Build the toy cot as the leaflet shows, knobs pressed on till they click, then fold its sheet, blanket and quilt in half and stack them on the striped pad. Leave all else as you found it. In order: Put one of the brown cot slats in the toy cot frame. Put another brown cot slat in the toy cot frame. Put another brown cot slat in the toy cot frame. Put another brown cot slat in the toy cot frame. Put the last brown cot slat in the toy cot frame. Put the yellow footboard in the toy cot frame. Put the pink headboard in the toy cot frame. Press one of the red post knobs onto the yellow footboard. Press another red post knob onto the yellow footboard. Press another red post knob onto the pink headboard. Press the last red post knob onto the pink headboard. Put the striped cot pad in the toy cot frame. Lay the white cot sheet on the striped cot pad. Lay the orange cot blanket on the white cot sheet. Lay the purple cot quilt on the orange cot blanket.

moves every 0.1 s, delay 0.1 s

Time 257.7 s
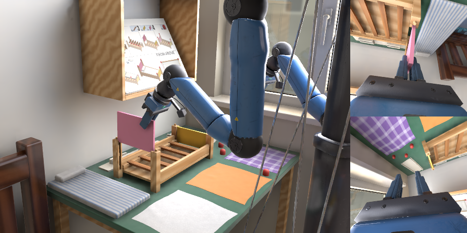C517 R584587620469584545417500444037e640589545 L475603557456584532442500419012e552589488

L500500500500500500500
hold
hold
L500501500
L500503500
L500504500500500500500
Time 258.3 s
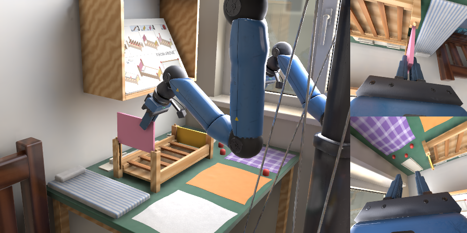C517 R584587620469584545417500444037e640589545 L475604557456584531442500419012e553589488

L500505500
L500505500500500499500
L500505500
L500505500
L500505500
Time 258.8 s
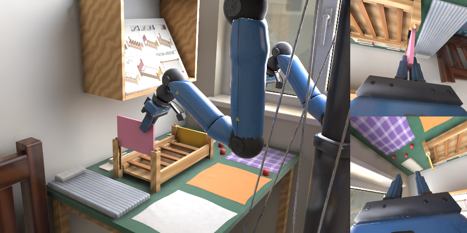C517 R584587620469584545417500444037e640589545 L475607557457585531442501419012e553589487

L500505500
L501505499
L500505499
L500505500
L500505500
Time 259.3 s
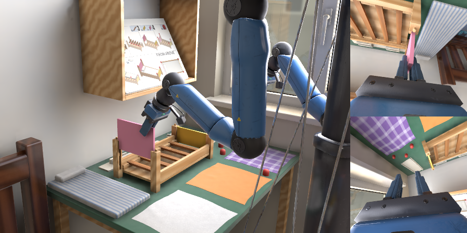C517 R584587620469584545417500444037e640589545 L475610557457585531442501419012e554589486

L500505500
L500505500
L501505500
L501505500
L500505500
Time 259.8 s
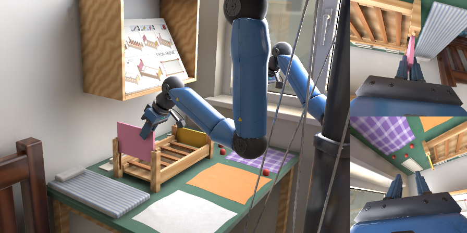C517 R584587620469584545417500444037e640589545 L475614557457585531442500419012e555589485

L500504500
L500504500
L500505500
L500506499
L500505499
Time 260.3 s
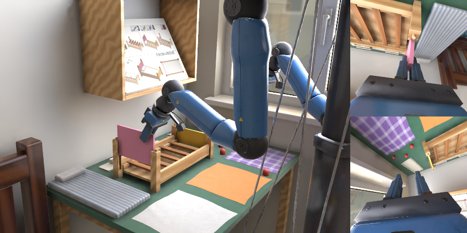C517 R584587620469584545417500444037e640589545 L475616557457585531442500419012e556588485

L500505500
L501505500
L501505500
L500505500
L500505500
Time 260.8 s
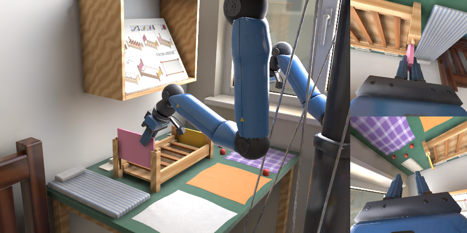C517 R584587620469584545417500444037e640589545 L475620557457585531442500419012e556588484

L500504500
L500504500
L500505500
L500505500
L500505500
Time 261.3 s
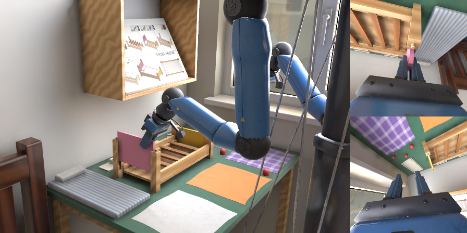C517 R584587620469584545417500444037e640589545 L475623557457585531442501419012e557588484

L500505500
L500505500
L500505500
L500505500
L500504500
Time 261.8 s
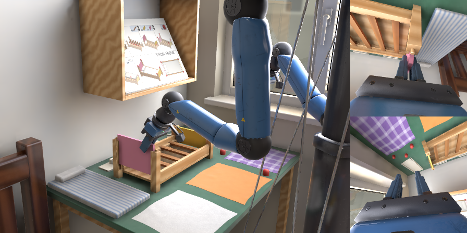C517 R584587620469584545417500444037e640589545 L475626557457585531442501419012e557588483

L500505500
L500505500
L500505499
L500505500
L500505500
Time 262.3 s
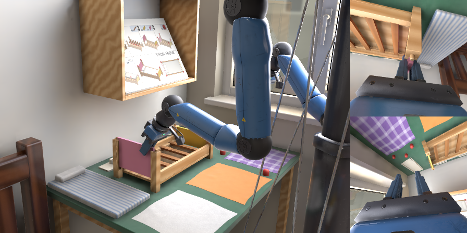C517 R584587620469584545417500444037e640589545 L475629557457585531442501419012e557588483

L500505500
L500505500
L500503500
hold
hold
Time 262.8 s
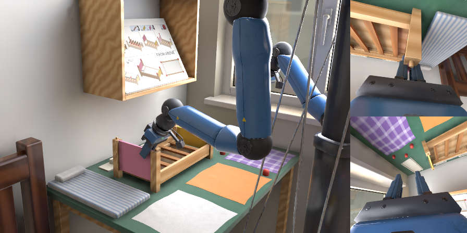C517 R584587620469584545417500444037e640589545 L475631557457585531442501419012e558588483

L500500500500500500524
hold
hold
hold
hold
hold
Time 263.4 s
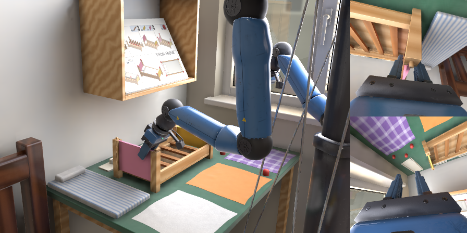C517 R584587620469584545417500444037e640589545 L475631557457585531442501419036e558588483

hold
hold
R501504497499500499500 L500497500
R502508493498499499500 L500494500
R504513489498498499500 L500490500
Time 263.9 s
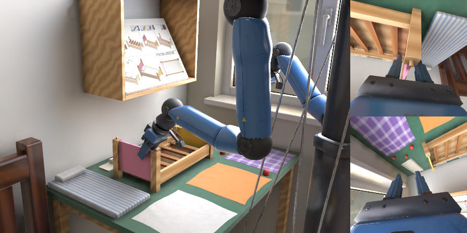C517 R584589618470585544418500443037e640589543 L475630557457585531442501419036e558588483

R505517486497498498500 L500487500
R505521483496497497500 L500484500
R506524480495497496500 L499481501
R507526479495497496500 L499481501
R507526480495496496500 L499481500500500501500
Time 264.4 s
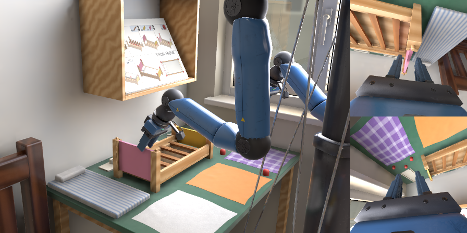C517 R588601609473589536421500439037e648589535 L475621557457585531442501419036e556588484

R507526480495496497500 L499481500
R507526480495497497500 L499480501501500501500
R507526480495497497500 L499480501502500502500
R507527482496498497500 L499481500502500502500
R507528485497498497500 L498481500502500503500
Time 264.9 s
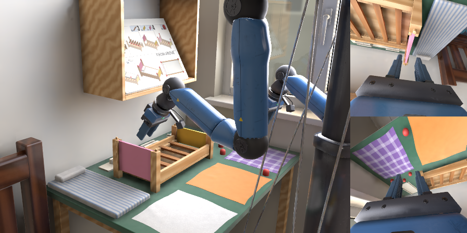C517 R592616598477594526424500435037e655588526 L474610557454582533442501419036e555589485

R507528487497498498500 L498480500502500503500
R507529488498499499500 L498480501502500503500
R507530488498499498500 L498481501502500503500
R507529489498499498500 L499481501502500503500
R507529489498499499500 L498480501502500503500
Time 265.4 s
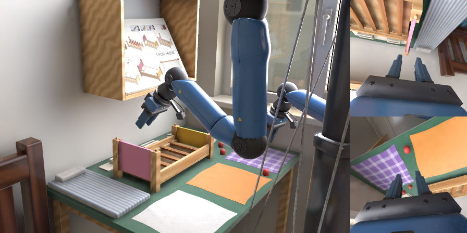C517 R596634591480596521426500432037e661586520 L473598558449578537442500419036e554589486

R506527490499499499500 L498482501502500503500
R505524491499499499500 L499485500502500502500
R505519493 L499487500
R504515494499500499500 L499489500501500501500
R503511496499500499500 L499492500501500502500
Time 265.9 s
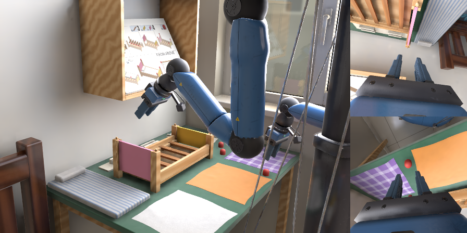C517 R599646587482596519427500432037e664585517 L473591558446575539442500419036e553589488

R502508497 L499495500
R501504498 L500497500
hold
hold
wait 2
R499503501
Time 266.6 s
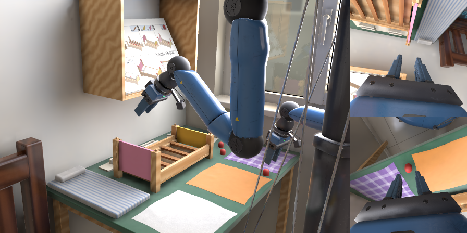C517 R599647586482597519427500432037e665585517 L472590558446574539442500419036e553589488

R499506501
R499508502
R498511503
R497514503
R497516503
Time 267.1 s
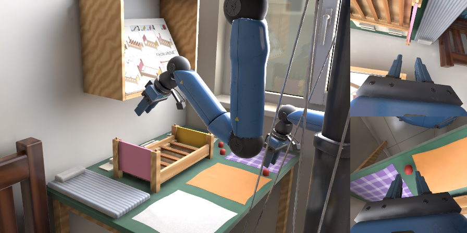C517 R598653587482597519427500432037e663585519 L472590558446574539442500419036e553589488

R497516503
R497514503
R498511502
R499509501
R499507501
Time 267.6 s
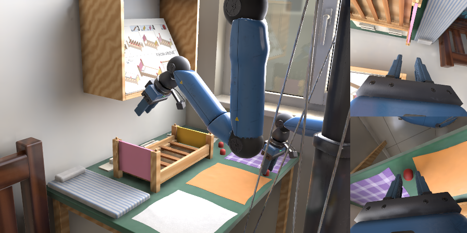C517 R597661589482597519427500432037e661586521 L472590558446574539442500419036e553589488

R499504501
R499502501
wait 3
R500499500500500500464
hold
hold
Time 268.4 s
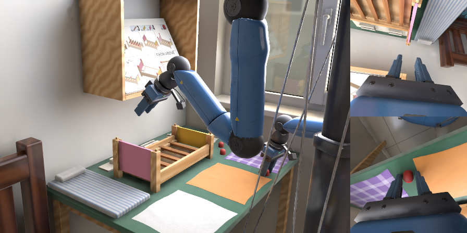C517 R596662589482597519427500432037e660586521 L472590558446574539442500419036e553589488

hold
hold
hold
hold
hold
R500494500
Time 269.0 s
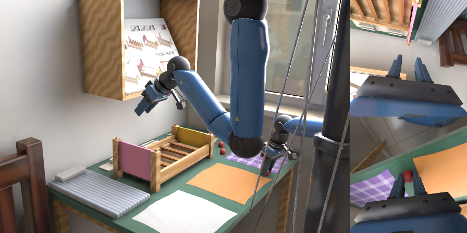C517 R596662589482597519427500432025e660586521 L472590558446574539442500419036e553589488

R499487500
R498480501
R496475503
R491473508500499500500
R484473513500498500500
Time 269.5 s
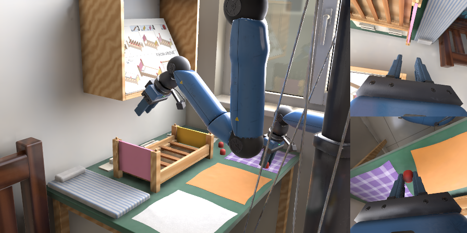C517 R594650591482596519427500431025e660587522 L473590558446574539442500419036e553589488

R478475517
R474478520499498500500
R473480521500498500500
R473480521500498500500
R473479521500497500500
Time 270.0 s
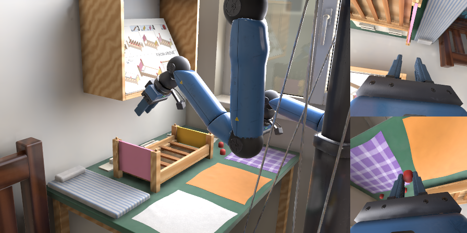C517 R579637602481597518430500428025e648589535 L472590558446574539442500419036e553589488

R473479521
R473481521500498500500
R472483522500498500500
R472486522
R471488522500499500500
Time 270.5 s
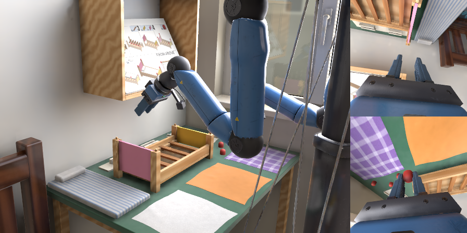C517 R563628614481597517433500426025e633588549 L472590558446574539442500419036e553589488

R470491523
R470495523
R472497522
R475498520
R479499516
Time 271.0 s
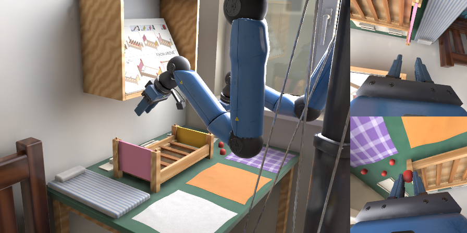C517 R547626626481597517433500426025e618582562 L472590558446574539442500419036e553589488

R483499512
R488499509
R492499506
R496499503
hold
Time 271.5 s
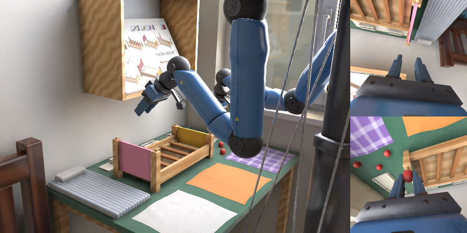C517 R542625629481597517433500426025e612579566 L472590558446574539442500419036e553589488

hold
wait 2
R500501501
R499503501
R499504501
R500505501
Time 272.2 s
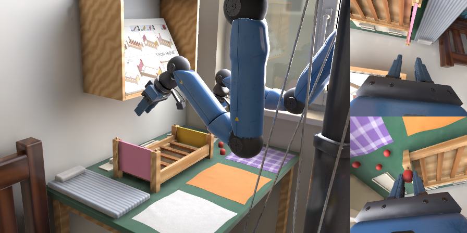C517 R541627630481597517433500425025e612579567 L472590558446574539442500419036e553589488

R500505501
R500505500
R500505500
R500505500
R500505500
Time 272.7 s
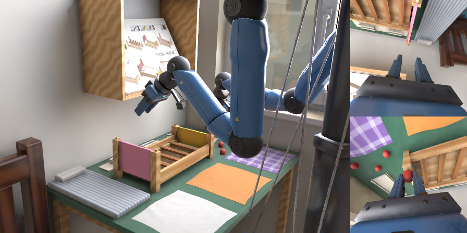C517 R541630630481597517433500426025e612579567 L472590558446574539442500419036e553589488

R500504500
R500503500
R500502500
R500504500
R500505500
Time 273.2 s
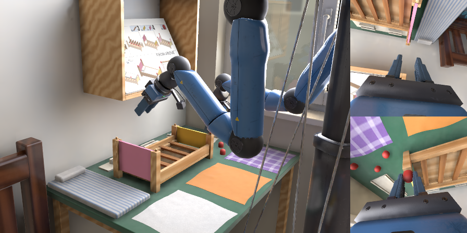C517 R541631630481597517433500426025e612579567 L473590558446574539442500419036e553589488

R500506500
R500507500
R500501500
hold
hold
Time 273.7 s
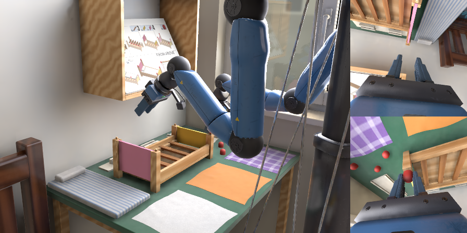C517 R541631630481597517433500426025e612579567 L472590558446575539442500419036e553589488

hold
hold
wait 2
R500502500
R500503500
hold
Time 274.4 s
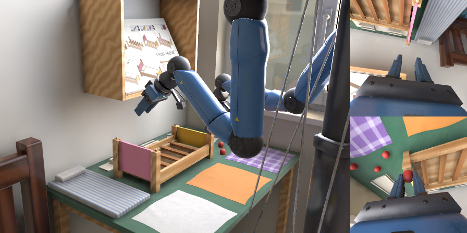C517 R541631630481597517433500426025e612579567 L473590558446574539442500419036e553589488

hold
R500503500
hold
R500504500
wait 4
R500504501
hold
R500503500
hold
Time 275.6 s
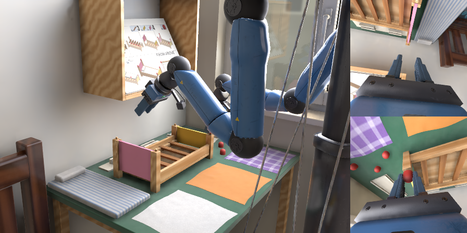C517 R541632629481597517433500425025e612579567 L473590558446574539442500419036e553589488

R500502501
R500501500
R500502500
R500504500
R500505500
